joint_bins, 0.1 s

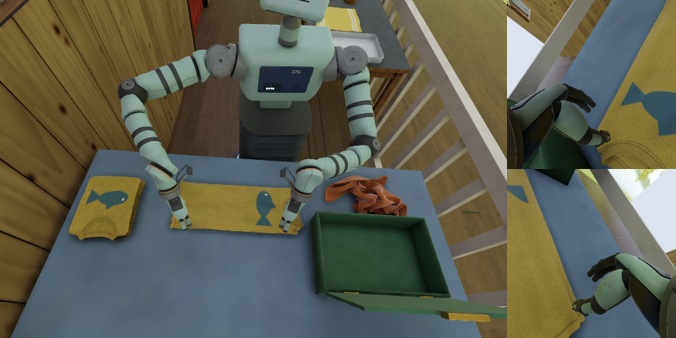R joints 52 80 -52 98 92 -53 26, 542 -355 879, -5 -2 -100, 93 35 -6, 46, tips 12 10 105, 18 69 105, 3 69 105. L joints 65 23 -48 89 66 -94 67, 557 -11 879, -5 3 -100, -90 42 6, 47, tips 13 -10 104, 18 -69 106, 3 -69 105. Torso joints 225. Base. Camera 863 -180 1697, -53 7 -85, 5 100 5

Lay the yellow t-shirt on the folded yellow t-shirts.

128 126 129 128 135 128 114 151 128 128 128 128 128 128 128 128 128 127 127 127 132 127 130 123 152 128 128 128 128 128 128 128 128 128 128 128 128 128
